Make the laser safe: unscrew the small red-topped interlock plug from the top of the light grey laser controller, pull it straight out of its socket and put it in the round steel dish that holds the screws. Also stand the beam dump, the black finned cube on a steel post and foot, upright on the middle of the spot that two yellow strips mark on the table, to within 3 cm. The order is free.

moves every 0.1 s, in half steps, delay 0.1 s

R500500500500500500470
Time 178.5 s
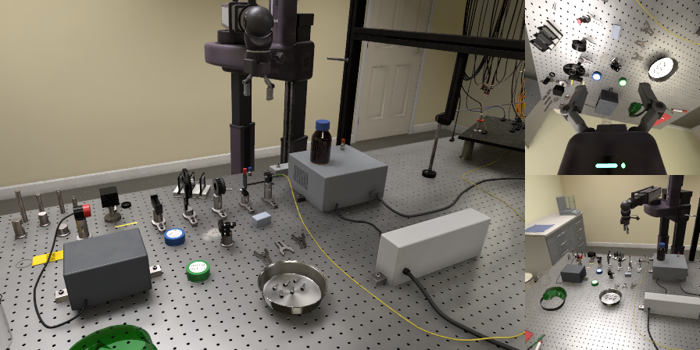C524 R497555510500600500577500436070e492506534

R513500512500502500500
R531500530500504500500
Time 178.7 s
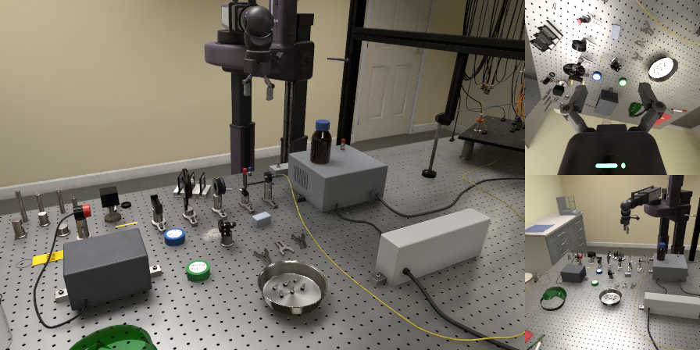C524 R497555510500600500577500436068e492506534

R551500551500508500500
R567500568500510500500
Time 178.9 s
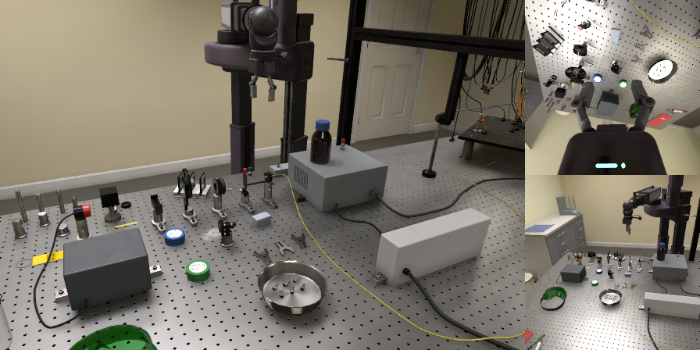C524 R501555514500600500575500434047e495506536

R575500576500512500500
R577500576500512500500
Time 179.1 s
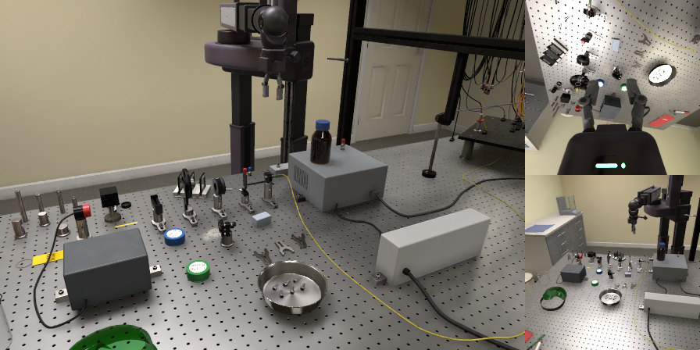C524 R509555522500600500572500431040e501506543

R575500576501512498500
R575500576501512498500
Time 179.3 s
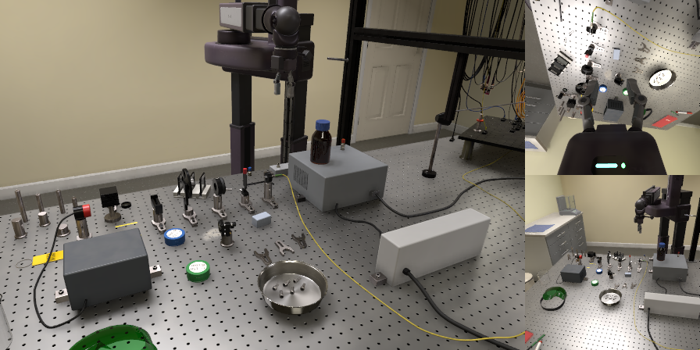C524 R517555530500600500569500428040e508506551

R577500576500512500500
R578500575500512500500
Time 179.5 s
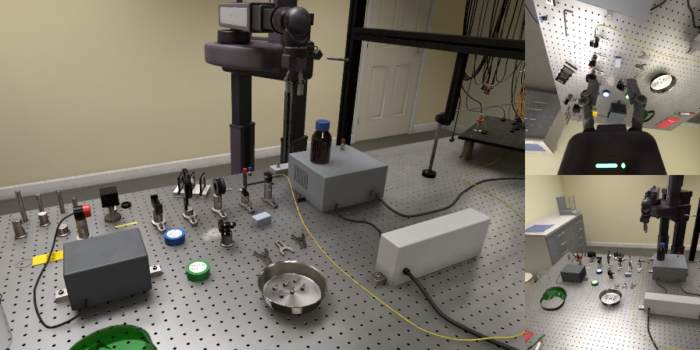C524 R526555539500600500566500425040e514506559

R576500574501512498500
R576500574501512498500
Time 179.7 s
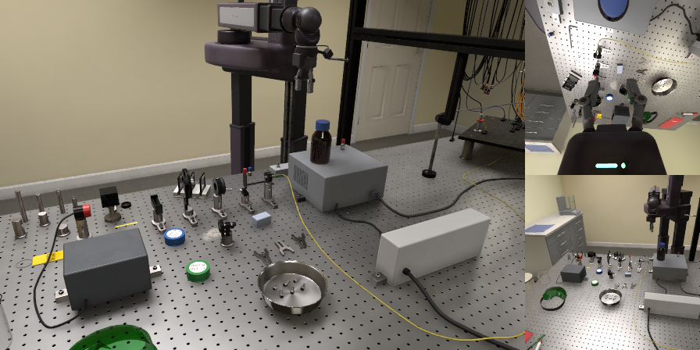C524 R534555547500600500562500422040e521506567

R575500576501510498500
R577500576501510498500
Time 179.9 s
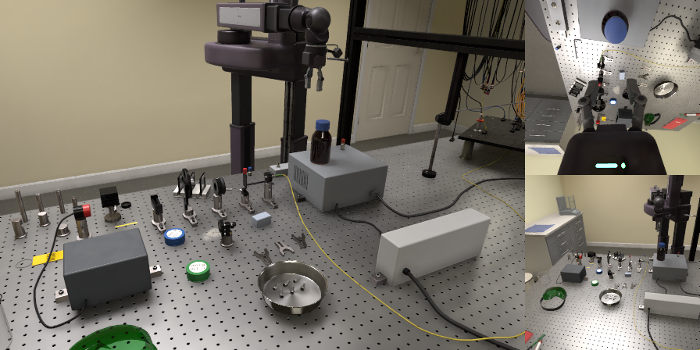C524 R542555555500600500559500419040e528506574

R577500576501512498500
R576500574500512500500
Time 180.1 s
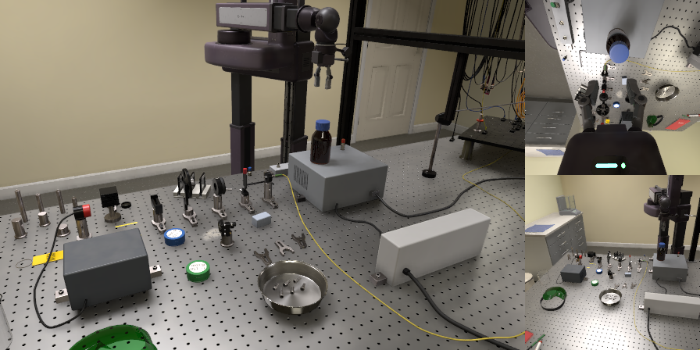C524 R551555564500600500556500417040e534506582

R576500574500512500500
R578500575501512498500
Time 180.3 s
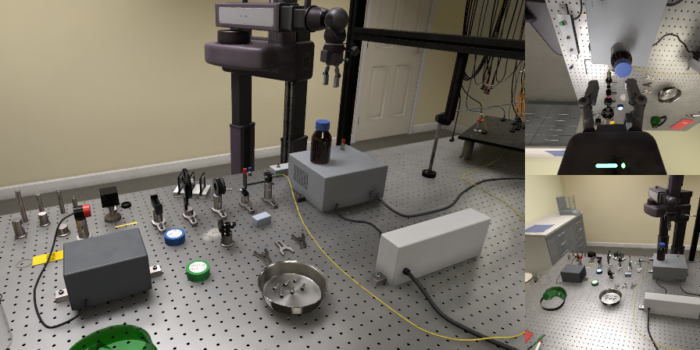C524 R559555572500600500552500414040e541506589

R569500569501510498500
R558500558503510499500
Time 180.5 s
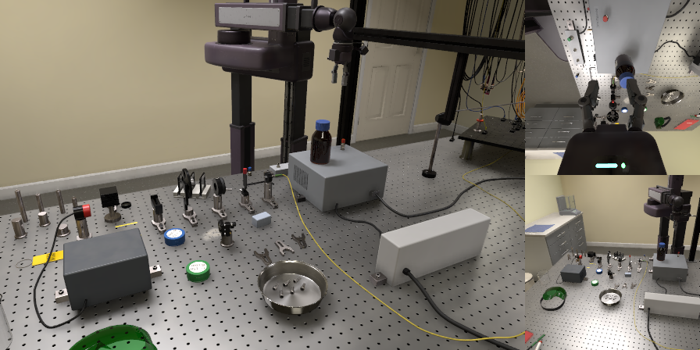C524 R567555580500600500548500412040e548506596

R545500544503508499500
R532500528
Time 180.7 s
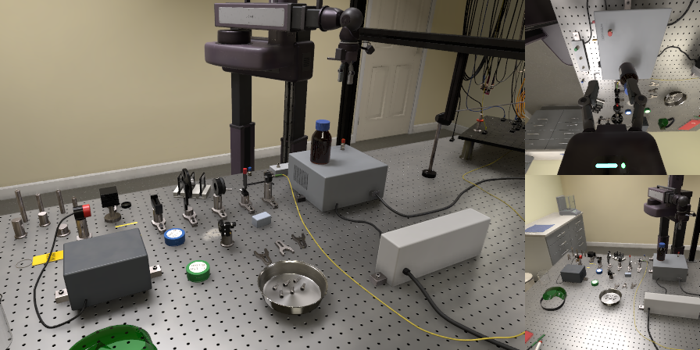C524 R573555586500600500545500411040e553506601

R517500516500502500500
hold
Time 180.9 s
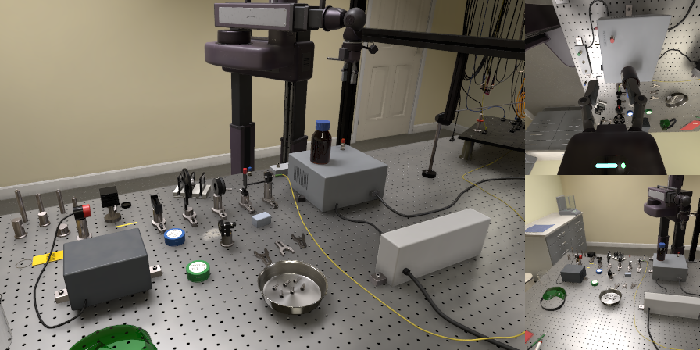C524 R576555589500600500544500410040e556506604

hold
hold
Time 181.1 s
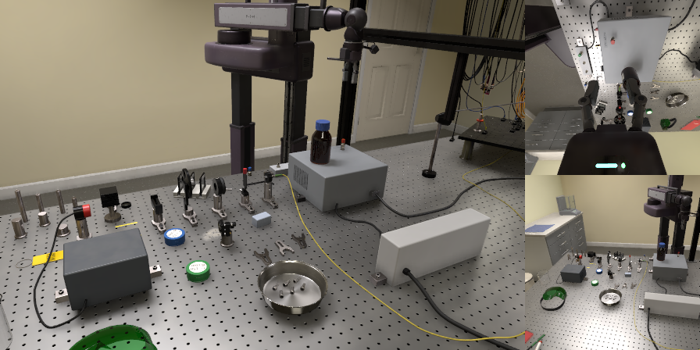C524 R576555589500600500543500410040e557506605

hold
hold
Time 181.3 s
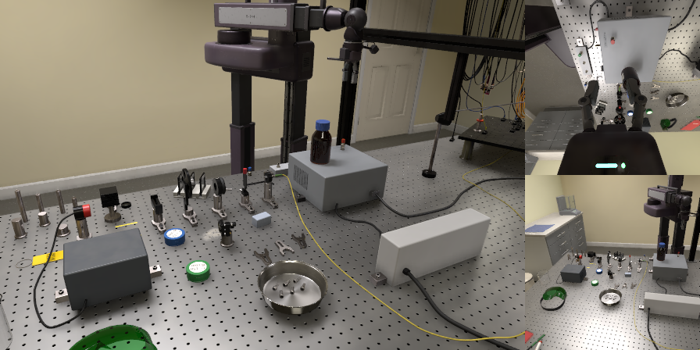C524 R576555589500600500544500410040e557506604

hold
R499500497
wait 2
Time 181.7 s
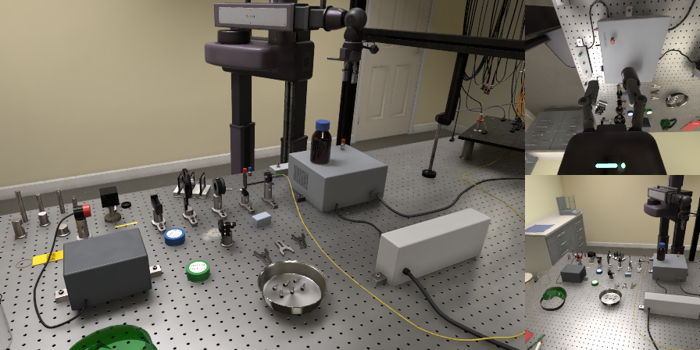C524 R576555589500600500544500410040e557506604

hold
R500502500
R500510500e497510501
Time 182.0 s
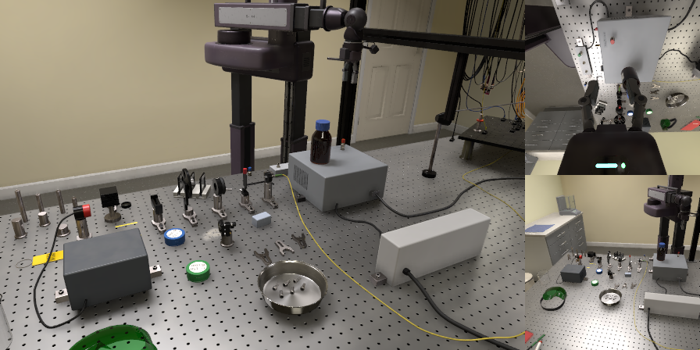C524 R576555589500600500544500410040e557506604

R500520500e497520501
R500530500e497530501
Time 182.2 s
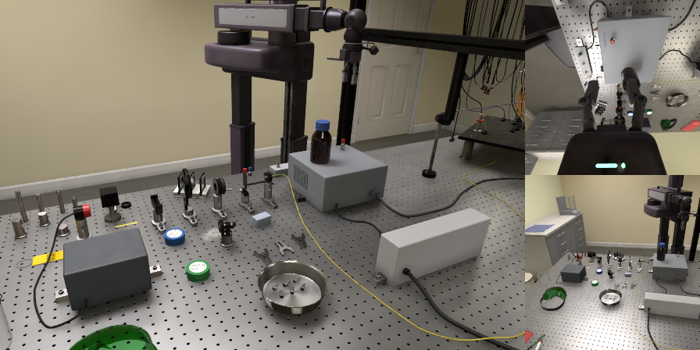C524 R576557589500600500544500410040e557507604

R500538500e497538501
R498548499e498542499
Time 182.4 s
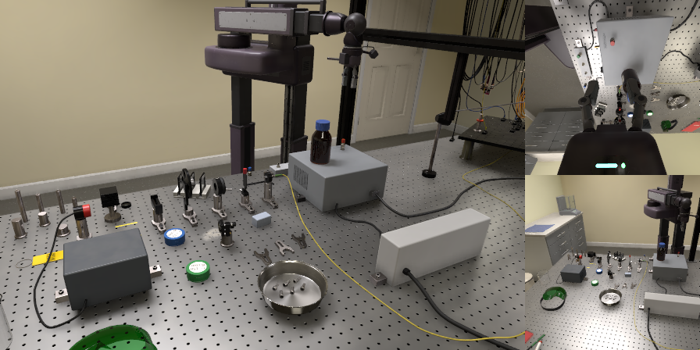C524 R576560589500600500544500410040e557510604

R498556499e498544499
R500558500e498544499
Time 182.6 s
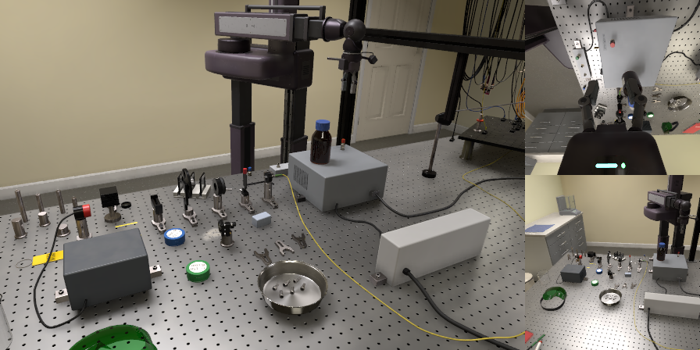C524 R576565589500600500544500410040e557515604

R500558500e500544500
R500556500e500544500
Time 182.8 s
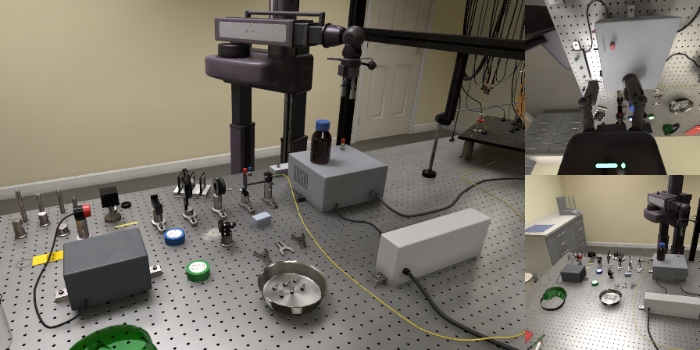C524 R576570589500600500544500410040e557520604

R500556500e498544499
R500558500e498544499
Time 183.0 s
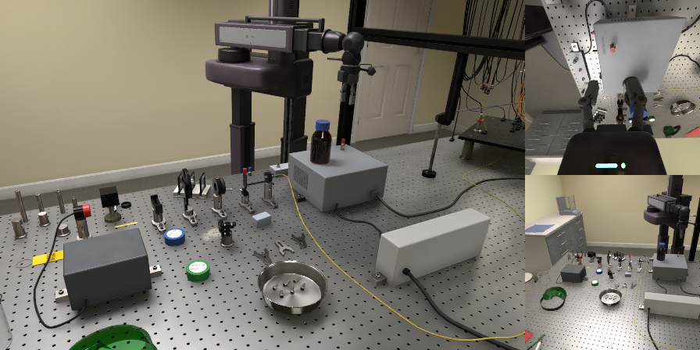C524 R576575589500600500544500410040e557525604

R500558500e498544499
R500558500e498544499
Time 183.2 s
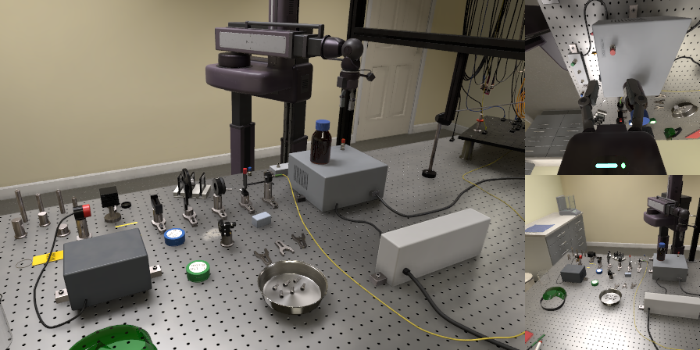C524 R576580589500600500544500410040e557530604

R498558499e498544499
R498556499e498544499
